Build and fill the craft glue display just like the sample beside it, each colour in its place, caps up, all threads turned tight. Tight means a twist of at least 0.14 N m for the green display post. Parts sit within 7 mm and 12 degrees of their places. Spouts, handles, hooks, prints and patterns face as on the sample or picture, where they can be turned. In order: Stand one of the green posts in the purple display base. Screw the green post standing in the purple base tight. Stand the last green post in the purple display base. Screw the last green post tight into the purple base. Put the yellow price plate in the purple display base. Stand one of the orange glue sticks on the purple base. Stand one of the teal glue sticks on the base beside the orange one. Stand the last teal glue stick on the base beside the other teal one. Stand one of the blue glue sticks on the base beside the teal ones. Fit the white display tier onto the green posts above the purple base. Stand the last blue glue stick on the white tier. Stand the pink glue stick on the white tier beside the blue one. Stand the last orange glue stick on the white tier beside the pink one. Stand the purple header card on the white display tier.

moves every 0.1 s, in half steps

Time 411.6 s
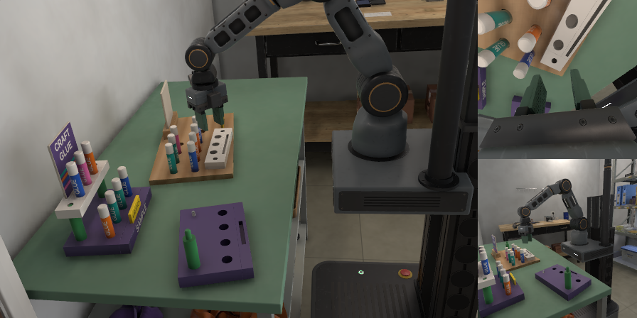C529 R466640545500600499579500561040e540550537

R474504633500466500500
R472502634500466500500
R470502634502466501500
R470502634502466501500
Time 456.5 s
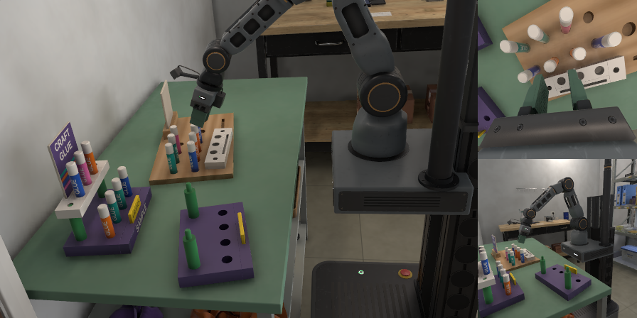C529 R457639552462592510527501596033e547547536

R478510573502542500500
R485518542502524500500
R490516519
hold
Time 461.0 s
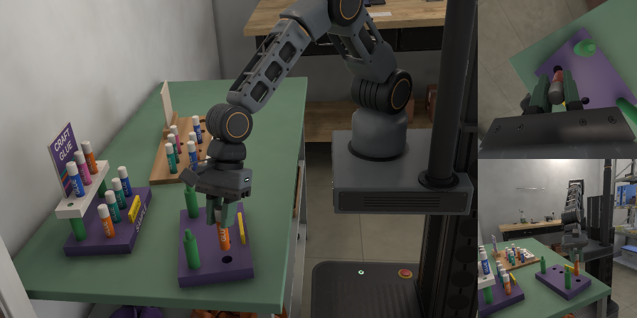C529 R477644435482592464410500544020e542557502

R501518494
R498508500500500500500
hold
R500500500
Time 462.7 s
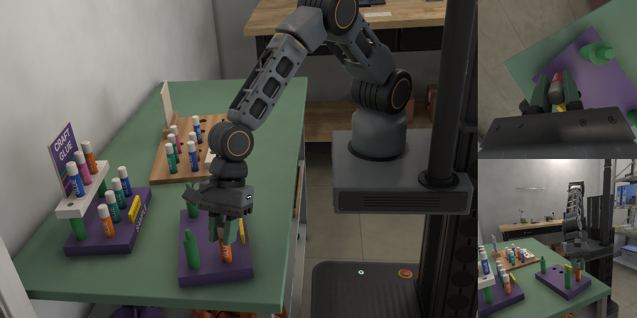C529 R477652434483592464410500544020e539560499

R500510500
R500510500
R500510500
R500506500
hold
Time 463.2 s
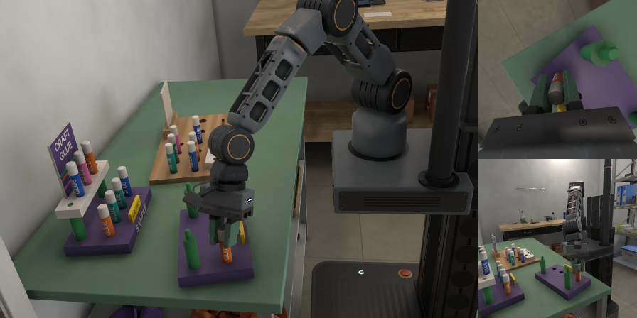C529 R477654434483592464410500544020e538560498

hold
R500500500
hold
hold
hold
R500500500500500500510
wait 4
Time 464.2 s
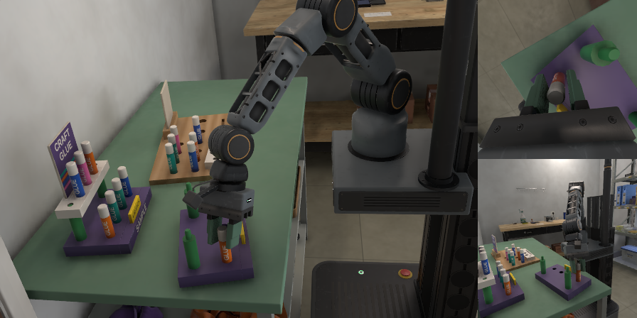C529 R477654434483592464410500544030e538560498

hold
R500498500
R500486502
R501468506
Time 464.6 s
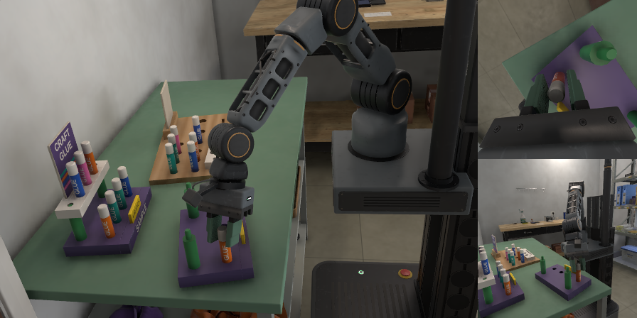C529 R477652434483592464410500543030e539560499

R504436516500502500500
R504408528500504500500
R502398551500512500500
R499408574500520500503
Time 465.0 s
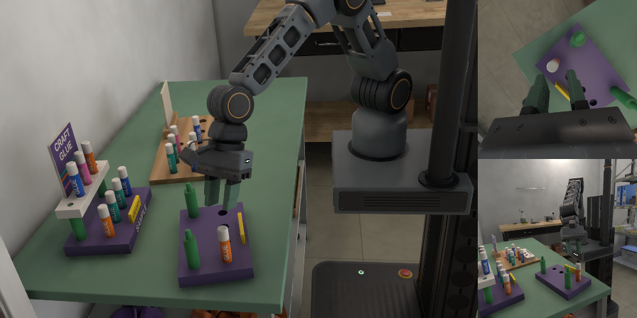C529 R477633442480592465413500549030e546552506

R494434598502526500500
R490460615502532500500
R484482625500536500500
R481496628500538500500
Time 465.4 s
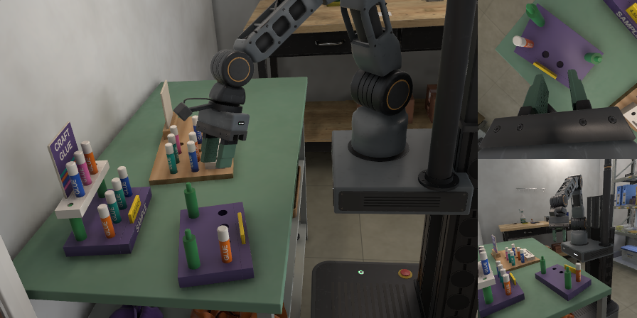C529 R475625467473592470427500568033e555545519

R472504628500540500500
R464510628502540500500
R457514625502538500500
R450516621500538500500
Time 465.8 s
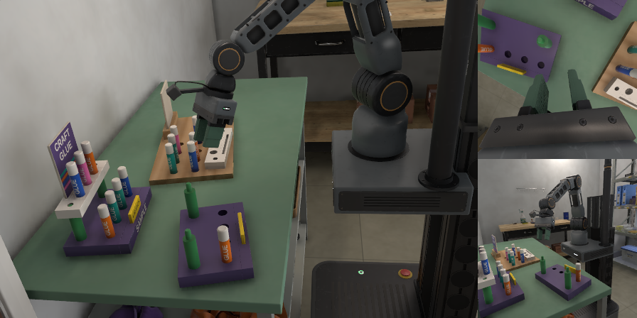C529 R467627494466592479449500586033e557544526

R441520616500540500500
R434524614502540500500
R429530609502538500500
R426532604500538502500
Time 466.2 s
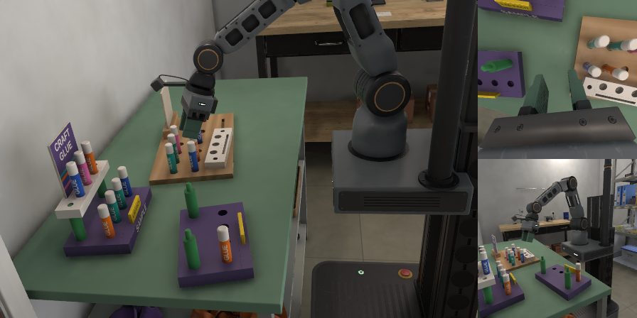C529 R452632517462592489475501597033e548547529

R426538595500534502500
R434542585502530500500
R450540559502522500500
R468534532500512502500
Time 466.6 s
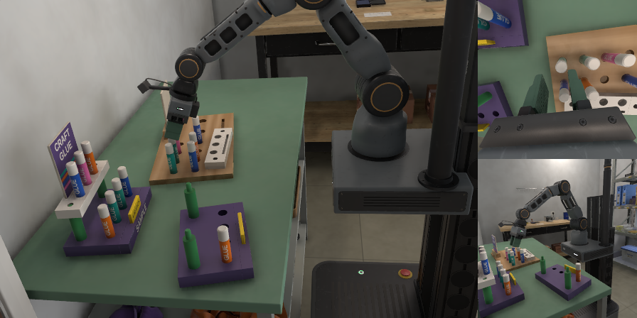C529 R440640532461592497494500600033e536553532

R485522514500506502500
hold
hold
hold
R496516499
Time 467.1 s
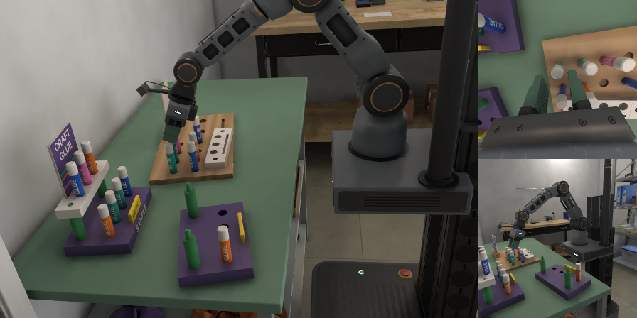C529 R439642533460592498495500600033e533555533

R492532500
R487548499
R487554499
R489548498
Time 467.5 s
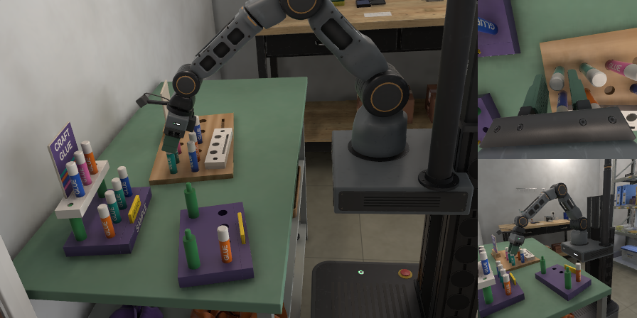C529 R437651533460592498495500600033e528559533

R492534500500500500484
R496516501
R498504500
hold
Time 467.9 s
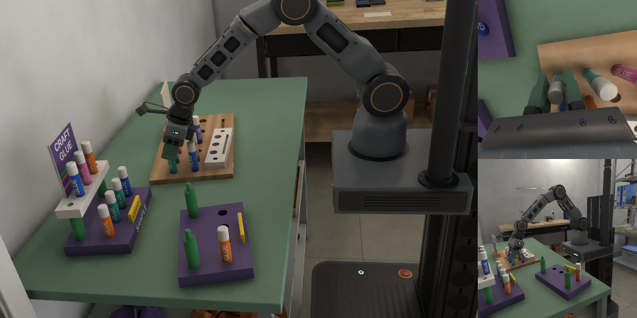C529 R436656533460592498495500600020e525561533

hold
hold
R500498500
R500486500
R502468500
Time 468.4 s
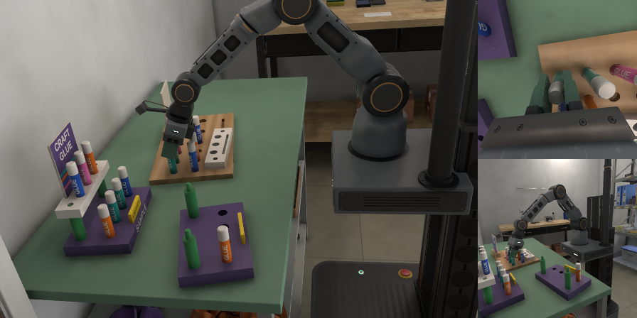C529 R436654533460592498495500600020e526560533

R508446492500498500500
R520432479500494500500
R547440448500488500500
R571460418500482500500
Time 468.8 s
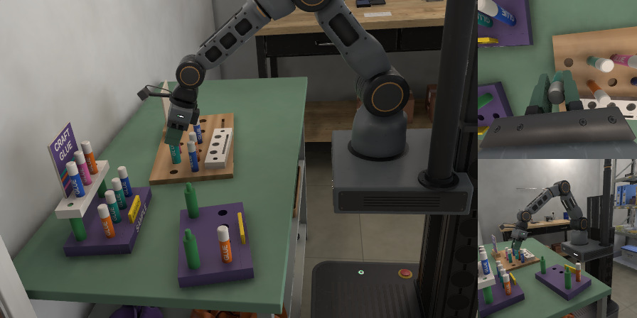C529 R443641525460592496489500599020e534554531

R584482400500480500500
R586496394500478498500
R580504387500476498500
R573504380500476498500
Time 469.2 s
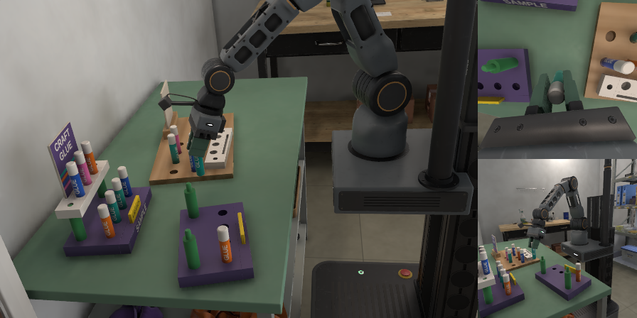C529 R461640502462592490473500596020e547547526

R563504374500476500500
R554504370498476500500
R543504367498476499500
R532504363500476498500
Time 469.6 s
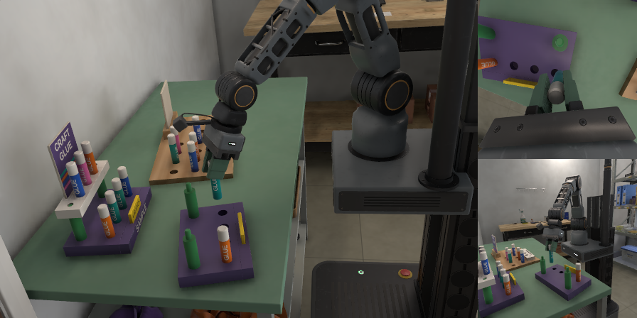C529 R471641475464592483457500590020e551547519

R521508364500476500500
R517512369498478500500
R511520399498482500500
R507526435498488500500
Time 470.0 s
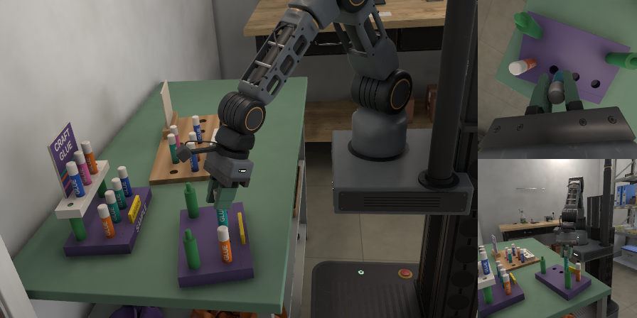C529 R475644451467592478444500583020e547551508

R503524469
R500516490
hold
hold
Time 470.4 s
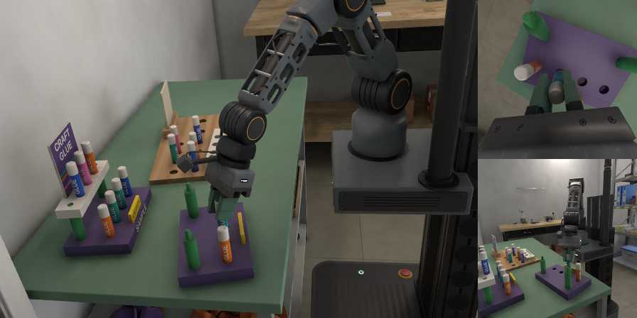C529 R475647448467592477443500582020e545553505

R500500500
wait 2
R500504500
R500510500501500498500
R500512500
R498510500
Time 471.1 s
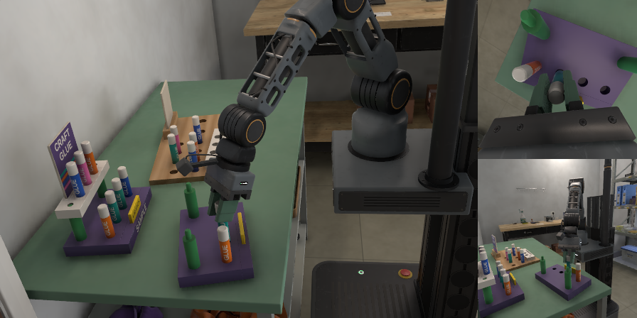C529 R475648448468592478443500582020e544554504

R500510500
R500510500
R500510500
R500510500
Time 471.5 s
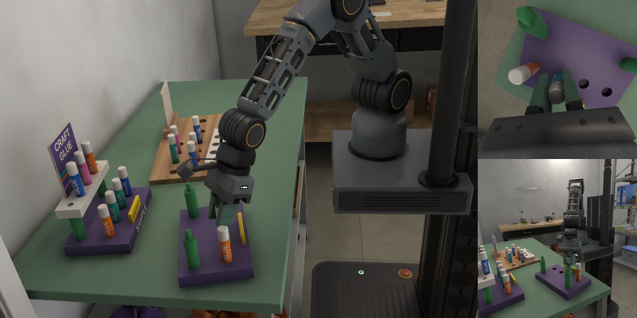C529 R475651448468592478443500582020e544555504

R500510500
R500510500
R500510500
R500510500
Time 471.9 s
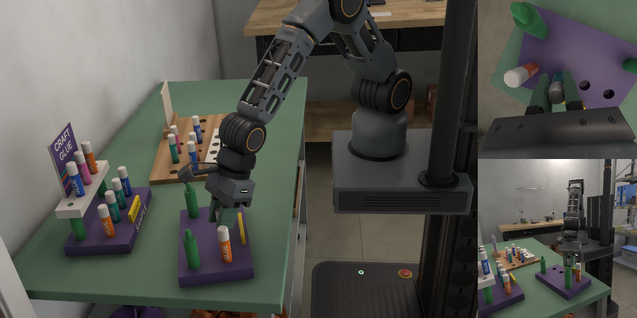C529 R475653448468592478443500582020e543555503

R500510500
R500510500
hold
hold
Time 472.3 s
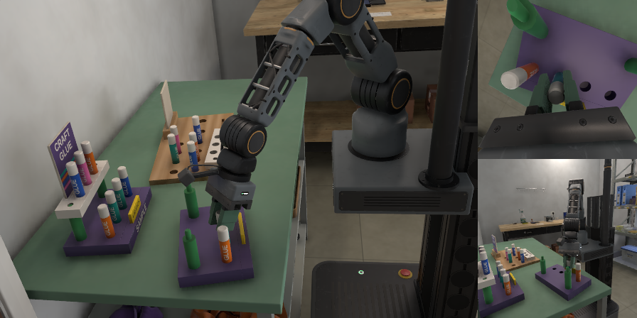C529 R475654448468592478443500582020e542556503

R500500500
hold
hold
hold
R500500500500500500510
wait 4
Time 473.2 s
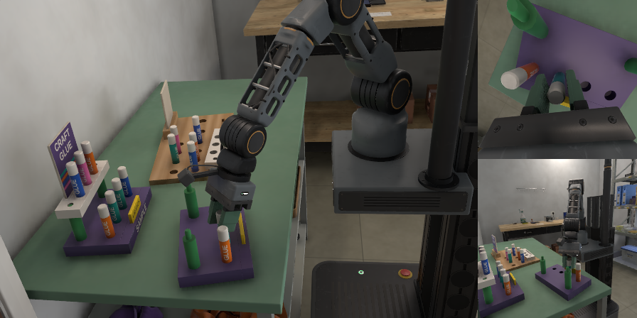C529 R475654448468592478443500582030e542556503

hold
R500494500
R502480501
R503456505
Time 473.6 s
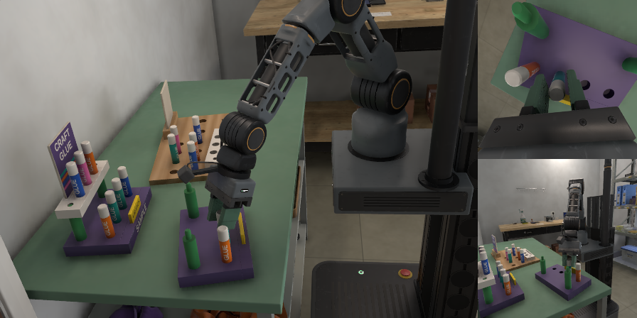C529 R475651448468592478443500582030e543555503

R505422511500502500500
R503396520500506500500
R497386538500512500500
R485400561500520500503
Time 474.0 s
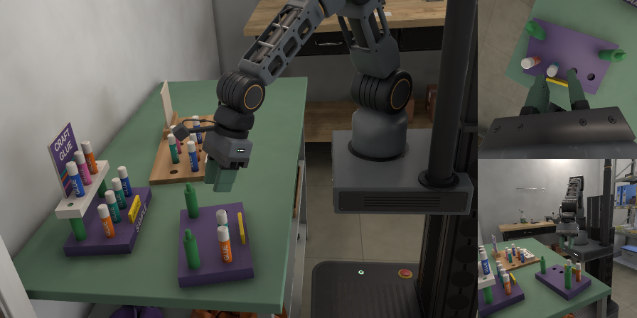C529 R475629454466592479449500586030e551549511

R471432589500528500500
R461468608500536500500
R456500617500542500500
R452518620502542500500
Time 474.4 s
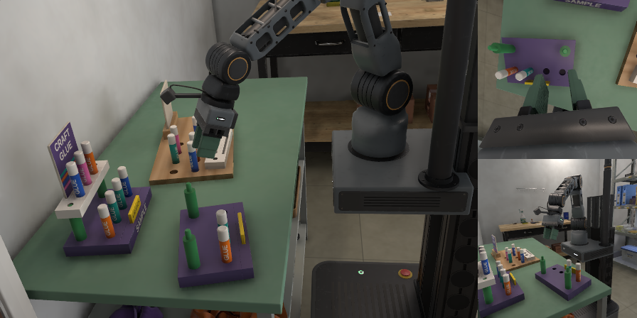C529 R467624477462592489474501596033e555545519

R452524620502542500500
R453526622500544500500
R453526622500544500500
R451526622502542501500
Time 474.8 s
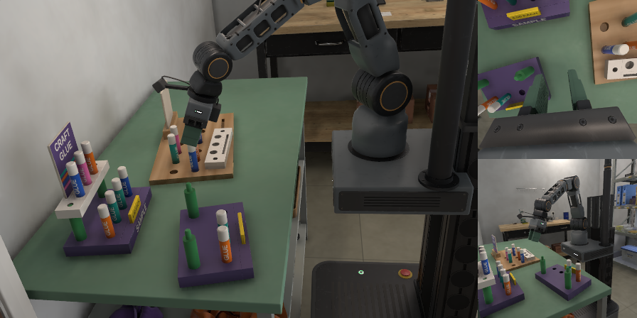C529 R456629503461592501505501600033e550546524

R453526622502542501500
R453526622500544500500
R453526622500544500500
R454528618502542500500
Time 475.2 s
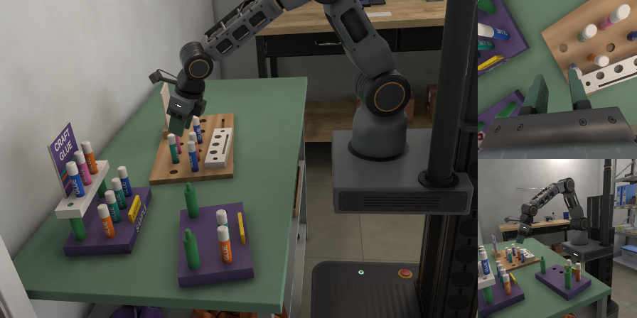C529 R446634529464592513536501593033e542550528

R458532609502538501500
R462536591502532501500
R473536560500520500500
R484528528500510500500
